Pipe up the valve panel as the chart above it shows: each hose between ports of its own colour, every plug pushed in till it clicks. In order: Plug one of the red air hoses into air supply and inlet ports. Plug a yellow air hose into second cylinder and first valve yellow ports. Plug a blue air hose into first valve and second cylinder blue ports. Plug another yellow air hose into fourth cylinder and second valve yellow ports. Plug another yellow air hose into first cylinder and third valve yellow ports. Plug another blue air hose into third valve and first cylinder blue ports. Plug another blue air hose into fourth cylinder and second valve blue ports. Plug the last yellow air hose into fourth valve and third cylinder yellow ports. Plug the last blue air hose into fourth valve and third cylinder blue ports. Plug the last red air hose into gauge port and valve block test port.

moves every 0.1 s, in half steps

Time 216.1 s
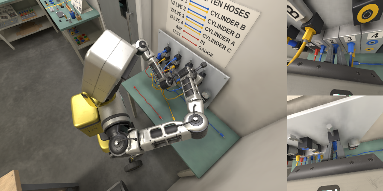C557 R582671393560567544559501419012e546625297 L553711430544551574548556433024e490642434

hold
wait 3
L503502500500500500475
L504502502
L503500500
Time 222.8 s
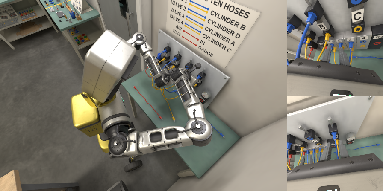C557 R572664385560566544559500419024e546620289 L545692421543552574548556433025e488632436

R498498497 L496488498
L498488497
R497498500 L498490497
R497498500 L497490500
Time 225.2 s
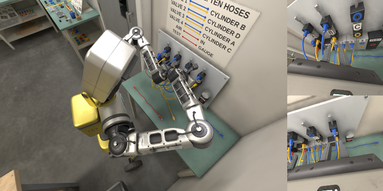C557 R567662382560566544559500419024e545619287 L540678418543552574548556433025e485623436

R494498495 L492494496e499490496
R493500493 L492496496e501490494
R491500494 L491500494e503492493
R491500494 L490500493e503492493
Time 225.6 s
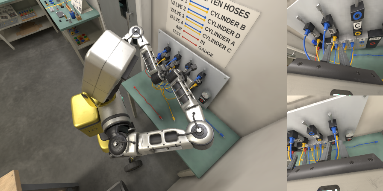C557 R565662381560566544559500419024e545618286 L538678416543552574548556433025e485621435

R491500494 L491500494
R490500493 L493500493
R491500491 L493500493
R493500493 L491500491e503490493
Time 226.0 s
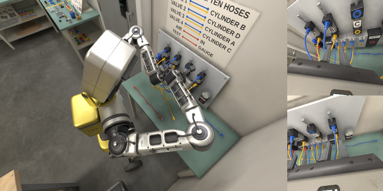C557 R563662379560566544559500419024e545618285 L536678415543552574548556433025e486620435

R491500494 L490500493e503488490
R491500494 L491500494e501490494
R491500494 L491500494e501492494
R491500494 L491500494e503494493
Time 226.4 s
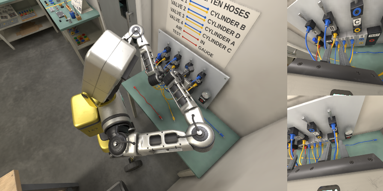C557 R561662378560566544559500419024e545618284 L534678413543552574548556433025e486618433

R491500494 L491500494e503494493
R493500493 L491500494e503494493
L495500496
R499500498
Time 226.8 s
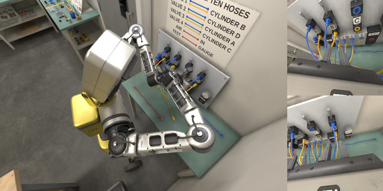C557 R560662377560566544559500419024e545617283 L533678412543552574548556433025e487617432

L500500500
hold
R496498498 L498500497
R470480479501504502500 L478500483499500498500e504482482
R443458457501510502500 L454500467498498497500e510464463
R433452444501518502500 L441500456494498495500e510458456
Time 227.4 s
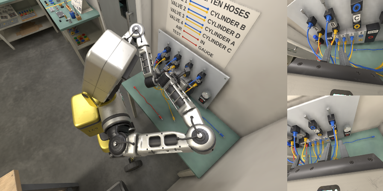C557 R553657372561567542556501417024e544614281 L528678409544552574549555432025e488613428

R438460444502526503500e479454495 L441502456490496493500e510458451
R449478446502530503500e480460502 L447512457489492491500e517464444
R459492446501532502500 L453518458489492491500e519474440
R477498465501522502500 L472514471491494494500e513496471
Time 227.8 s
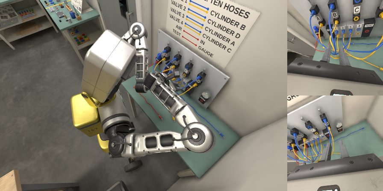C557 R542652360568567530538503407024e540605281 L516680399545554571555546430025e491605416

R493500487 Le509520506
R500502500500502500508 L500502500498498501505e507534524
R496510488500510500500 L490512490496496498500e514524500
R490524468500526500500 L475528471493490493500e525514463
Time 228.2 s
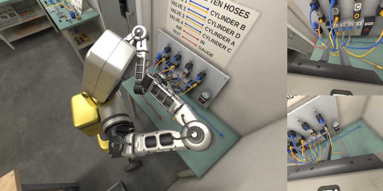C557 R541653357570567526532504405024e539605282 L514682397543556571558543431030e493610417

R489538457500534500500 L466542466490486490500e533524450
R492550461499536498500e492488537 L463548472490482490500
R495560469499536498500e482474550 L461550483490480490500
R496570473497538500500e484482560 L458552493490478490500
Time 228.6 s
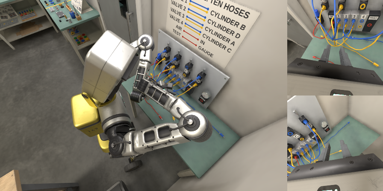C557 R539663349575566507505504400032e537602290 L506692390539558572570533436030e501618407

R497580475497538500500e493506569 L455554503491476491500
R498588480497536500500e491516577 L454558511493476493500
R493592483497536500500e497532578 L452560519493478490500
R488594484497536500500e505554573 L450560523493478490500
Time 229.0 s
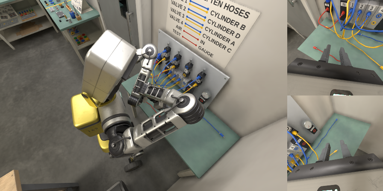C557 R538682344574566484477502403032e536606307 L495704393530559575582524448030e505630405

R486596483498536501500 L453560527494476492500
R485594486500536500500 L457558526494476492500e499568523
R486592490499536498500 L461556525496476491500e491570529
R488590494499536498500 L467554526496476491500e489558530
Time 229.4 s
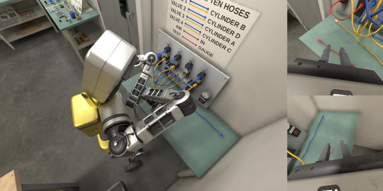C557 R535703341567565463451501413032e537622320 L486717398521560577592516463030e504645409

R493586497499536498500 L477548526496476491500e491534521
R500582503497536500500e501588519 L487542527496476491500
R509574509497534500500 L497534527499474491500
R519570516499530498500 L507528527499472491500
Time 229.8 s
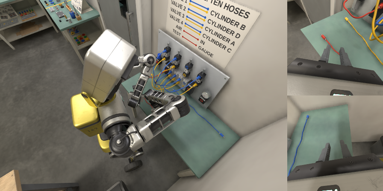C557 R535721341555563445429500430032e536641326 L482727404510561579598508481030e502651414

R529562526500524500500 L514520527499474491500
R542552534500518500500 L517512527499476491500
R546540536500512500500e486554508 L516508523500478493500
R544526535500506500500e488548504 L514504517499484496500
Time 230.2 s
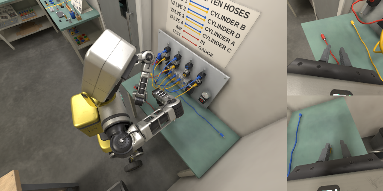C557 R543733348546562436419500442032e532654329 L486730410499561579600502500030e499650420

R536516526e490534503 L510502507498492497500
R524508517e494522499 L505500504499496498500
R513504508e499512496
L500500500
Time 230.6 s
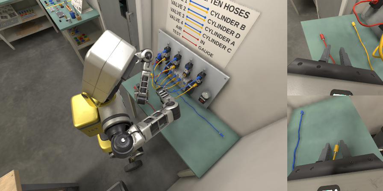C557 R548736352545562436418500442032e531660329 L487731412496562579600500505030e498649422

hold
hold
hold
R500516503500504500500
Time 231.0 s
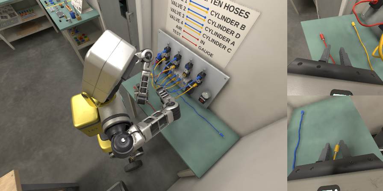C557 R549736352545562436418500442032e531660329 L487731411496562579600500504030e498649422

R498530504499506498500
R497532502499504498500
R498526501
R500518500e493522497
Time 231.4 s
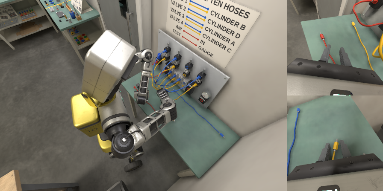C557 R548742352544561434417500445032e527665331 L487731411496562579600500504030e498649422

R501512502e495520493
R502506499500502500500
hold
hold
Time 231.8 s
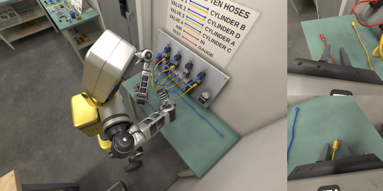C557 R548744352543561434416500445032e526668330 L487731411496562579600500504030e498649422

hold
hold
R500500500500500500467
hold
hold
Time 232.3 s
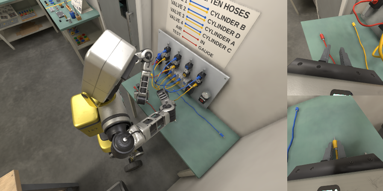C557 R548743352543561434416500445014e527668330 L487731411496562579600500504030e498649422

hold
hold
hold
R501476494 L499500498
R500454486 L498500497
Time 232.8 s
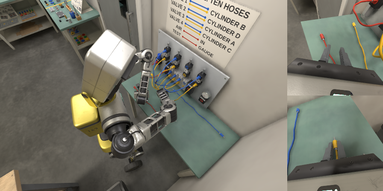C557 R548740352543562434416500445014e528667329 L487731411496562579600500504030e498650422

R498450470 L497500490499502498500
R495462452500502500500 L498500484
R493472431 L499500478499504498500
R488480415498504501500e542472438 L502502472498504497532
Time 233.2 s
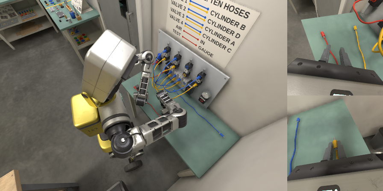C557 R547732339543562434416501446014e538659319 L487731407499563578600499502030e499651420

R486486404e538474433 L501504467496504498500
R484490398500504500500e534482427 L500506466496504498500
R484492396500504500500e529486423 L503510466496506498500
R486492397498504501500e523484425 L508510467495506496500
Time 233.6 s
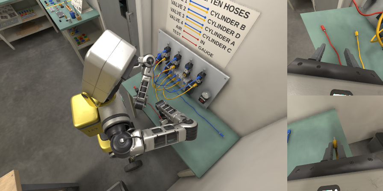C557 R544730317541562434415501448014e545654303 L487732400503565576600497498062e501654415

R486492404498504501500e517482431 L526508471
R486494412499504498500 L545504477497502500500
R490494424 L568500486501500502500
R491494435498502501500 L585494491504496502500
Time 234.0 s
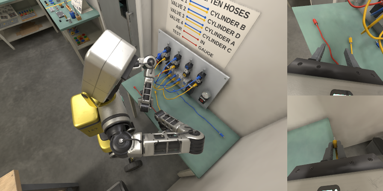C557 R541728299540562433414501449014e548651288 L499733395503565576600497498062e503653411

R492496447 L588494496505494504500
R493496453500502500500 L583496500507494503500
R493496456 L566502502506494501500
R493496456500502500500 L547508501503496500500
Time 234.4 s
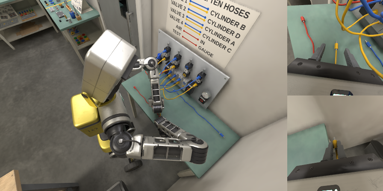C557 R539728288539562432413500450014e549649279 L516732395498562579600499503062e504652407

R493496459 L524512500501498502500
R494496465 L510514500
R497498475498502501500 L503514500
R498498484 L500510500
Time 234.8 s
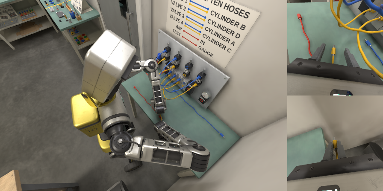C557 R538727281538562431413500451014e548647272 L518735395497561579600500504062e504654405

hold
R499500498
hold
hold
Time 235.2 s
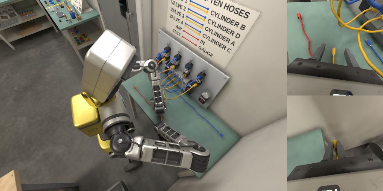C557 R538727281538562431413500452014e548647272 L518736395497561579600500503062e504655405

hold
hold
R499500498
hold
hold
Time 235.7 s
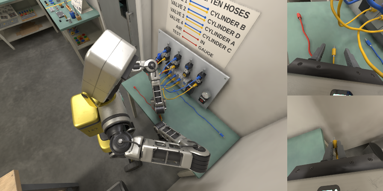C557 R538727280538562431413500451014e548647272 L518736395497561579600500503062e504655405

hold
hold
hold
hold
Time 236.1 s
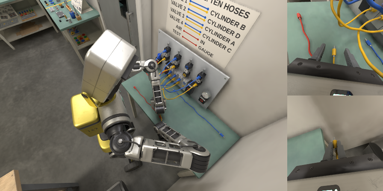C557 R538727280538562431413500452014e548647271 L518736395497561579600500504062e504655405

hold
hold
hold
hold
hold
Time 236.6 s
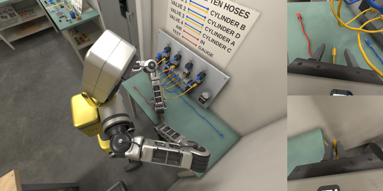C557 R538727280538562431413500452014e548647271 L518736395497561579600500504062e504655405

L502516503500490500463
L502530506500480500500
L501532504500484500500
L501528502500492500500
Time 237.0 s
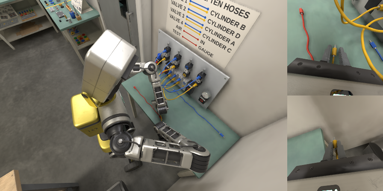C557 R538727280538562431413500451014e548647271 L518740396489561578599500513025e504659404

L500520500
L499514498e501504492
hold
hold
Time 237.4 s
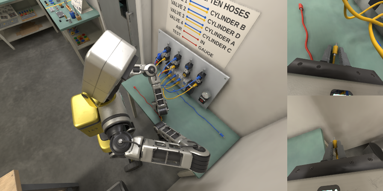C557 R538727280538562431413500451014e548647271 L518744396489561578599500515025e504661402

R500500500
hold
hold
L501500502500498500475
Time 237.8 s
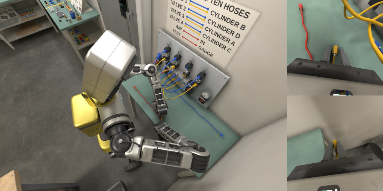C557 R538727280538562431413500452014e548647271 L518744396489561578599500515025e504661402

hold
L500500500
hold
hold
hold
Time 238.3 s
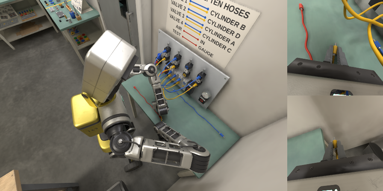C557 R538727280538562431413500452014e548647271 L518744396488561578599500515015e503661402

R502498503503496498500 L497470495500504500500
R506494508505490497500 L493438493500506500500
R511490512508486494500 L488422494500510500500
R514490517511480492500 L487418495501514502500
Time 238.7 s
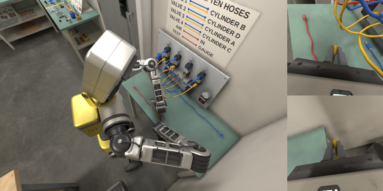C557 R540725282546564438417505444014e548646271 L516730395493562578600500509015e504653406

R517490524515474490500 L488416494501520502500e504432512
R520490532516472488500e501482509 L490412493500524500500e503416500
R521490539516472488500 L491412491500524500500e499410496
R517494547516470488500 L495416489501524502500e495408486
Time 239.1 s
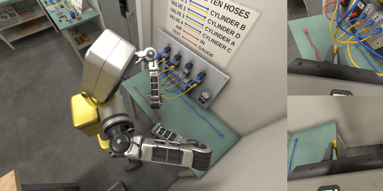C557 R544723290563565457432519430014e548642273 L514711393508562578600500490015e505635407

R512498555518470487500 L497422485501522502500e490412480
R509498560518470487500 L499424481502522499500e485414479
R502498565518470487500 L499428478500522500500e480416475
R496498567519470489500 L499430478501520502500e477426485
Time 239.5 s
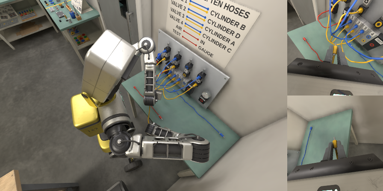C557 R545723304576563482452536420014e549643279 L514694389521561576596500473015e501616403

R490500569517472490500e500520532 L502432479500518500500e471428484
R486500569517472490500e500530527 L502436482500518500500e467432489
R482500567520470490500e497532524 L502438482500520500500e469446498
R475500565521470492500e497532520 L506442484500520500500e471458508
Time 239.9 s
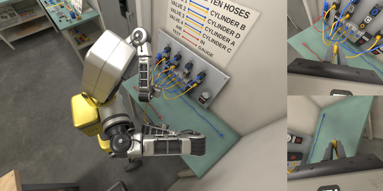C557 R542723319581558509473550418014e549649286 L514680384532561572591500459015e495602401

R472500564520470493500e496534515 L511446487500518500500e474468516
R469500564521470495500e494534509 L513452491500518500500e479482525
R471498560521470495500e496530501 L515456494500520500500e479486530
R473498559522470497500e495524496 L519462499500520500500
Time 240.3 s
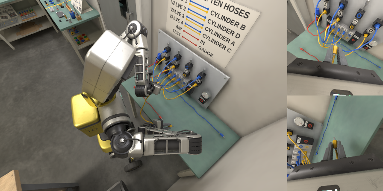C557 R535723333579551536494564423014e548656288 L517670383542562566584500446015e489597406

R476498559522470499500e496518491 L524470503500520500500
R480498561520470500500e498512487 L530478508500520500500
R488496563521470502500e498506477 L538488519500522500500
R494496563522470504500e498508462 L546498526500522500500
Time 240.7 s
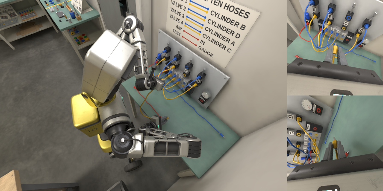C557 R531722346567543560509575435014e547659285 L525666386552562558574500433015e484595413

R502498565522470504500e497508458 L549506531499522498500
R512498568522470504500e497504458 L552512534499522498500
R524498569522470507500e496500456 L551518537500520500500
R537498569520472508500e494504457 L550522536502518499500
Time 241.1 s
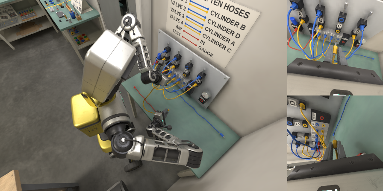C557 R535722362550534580519585452014e546660276 L536669393561562550563500422015e481598424

R551498572520474508500e489518461 L548528532502512499500
R560498573520474508500e487528468 L544534530500508500500
R564500572517478507500e490528493 L541540530
R565502577512484506500 L538544529
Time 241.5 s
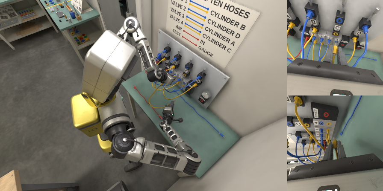C557 R548722378534524591522592468014e544666271 L546677400564562547559501419015e482604429

R556500585508490504500 L537546528
R548498588505494504500 L537546528
R539498583 L536542526
R533498574 L535538524e511538512
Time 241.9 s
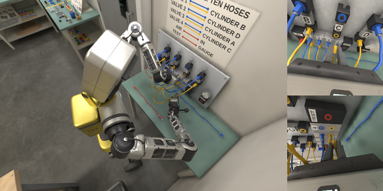C557 R557722396529521593522593472014e544669284 L554687406564561547559501419015e485611430

R527498559 L531532522e507544520
R523498543 L526524519
R514500527 L518516512499500498500
R508500514 L510510507
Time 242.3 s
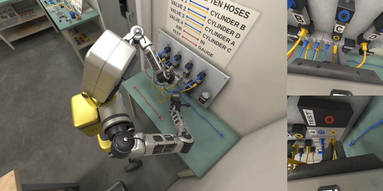C557 R561722405530522593522593471014e543671293 L559692410564561546559500419015e487618433

hold
L501500502
R501498502
hold
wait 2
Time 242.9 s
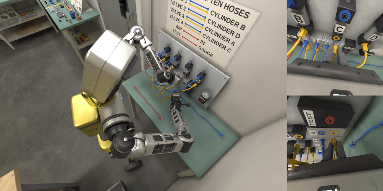C557 R562722405530521593522593471014e542671293 L559692410564561546559500419015e487619433

R509500506 L509500506
R517500513498500501500e499496516 L517500513
R518502514e499496516 L518500514
R518500512e498500514 L515500511e497514510
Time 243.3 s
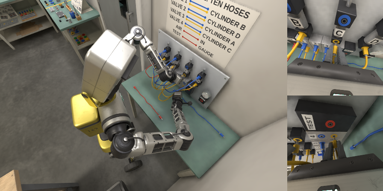C557 R565722408530522593522593471014e542671296 L563692413564561546559500419015e487619433

R516500508e498502511 L514500510e497520512
R513500508 L514500510e499516508
R509500506 L510500507e499510506
R508500504
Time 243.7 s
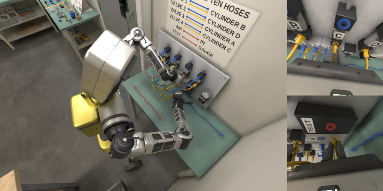C557 R566722409529522593522593471014e542671297 L564692414563562546559500419015e487623435

R508500504
hold
R508500504 L508500504
R517498510 L514500512
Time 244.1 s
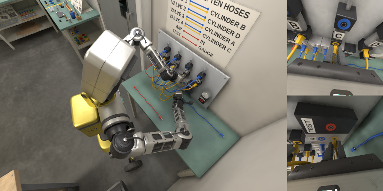C557 R567722409529522593522593471014e542671297 L564692414563562546559500419015e486623435

R527498513 L521500519
R528496512 L522498521
R534496513 L525498524
R534496513 L525498524
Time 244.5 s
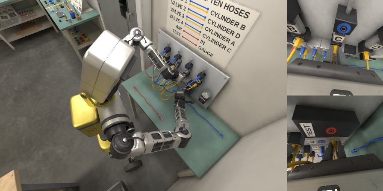C557 R568722410527523593522593471014e541671299 L566692415563563545558500419015e486623435

R525496507 L517498517
R515498504 L510498510
R506500501 L504500502
R503500500 L503500500
